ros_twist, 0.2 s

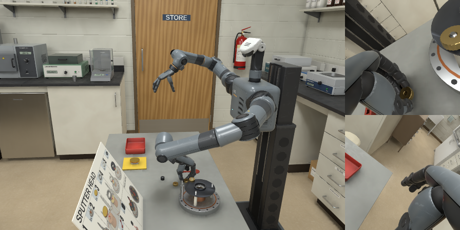R 520 -273 290, 1 -1 -100, 100 0 1, 96, tips 17 -13 122, 29 106 123, 6 107 125, -18 107 121. L 460 321 16, 1 -1 -100, 96 27 0, 15, tips 16 -29 123, 25 -62 125, 6 -58 124, -14 -43 57. Base. Camera 636 1342 681, -10 -94 -33, -99 10 2

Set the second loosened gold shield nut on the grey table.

right_twist: {linear: {x: 0.000, y: 0.000, z: 0.000}, angular: {x: 0.00, y: 0.00, z: 0.00}}
right_gripper: {position: 0.096}
right_thumb: {thumb_x: 0.000, thumb_y: 0.000, thumb_z: 0.000}
right_index: {index_x: 0.000, index_y: 0.000, index_z: 0.000}
right_middle: {middle_x: 0.000, middle_y: 0.000, middle_z: 0.000}
right_ring: {ring_x: 0.000, ring_y: 0.000, ring_z: 0.000}
left_twist: {linear: {x: 0.000, y: 0.000, z: 0.000}, angular: {x: 0.00, y: 0.00, z: 0.00}}
left_gripper: {position: 0.000}
left_thumb: {thumb_x: -0.005, thumb_y: 0.031, thumb_z: 0.008}
left_index: {index_x: 0.005, index_y: -0.021, index_z: 0.006}
left_middle: {middle_x: 0.000, middle_y: -0.004, middle_z: 0.006}
left_ring: {ring_x: 0.000, ring_y: 0.000, ring_z: 0.000}
cmd_vel: {linear: {x: 0.000, y: 0.000}, angular: {z: 0.00}}
